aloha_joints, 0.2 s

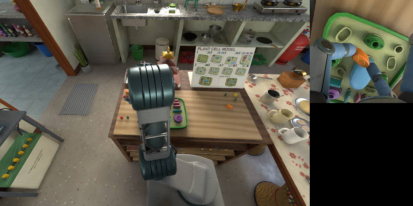R joints -70 61 14 118 0 48 33, 445 212 107, 0 0 -100, 92 -40 0, 34, tips 0 -26 157, 112 0 148, 0 27 158, -115 0 146. Torso joints 537. Base. Camera 14 163 741, 60 0 -80, 0 -100 0
[-1.222, 1.057, 0.241, 2.068, -0.003, 0.837, 0.583, 0.21, 0.000, -0.026, 0.157, 0.112, 0.000, 0.148, 0.000, 0.027, 0.158, -0.115, 0.000, 0.146, 0.537, 0.000, 0.000, 0.000]

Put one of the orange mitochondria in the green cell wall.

[-1.131, 1.112, 0.290, 2.001, 0.003, 0.851, 0.276, 0.12, 0.000, -0.024, 0.157, 0.111, 0.000, 0.148, 0.000, 0.021, 0.155, -0.116, 0.000, 0.145, 0.538, 0.000, 0.000, 0.000]
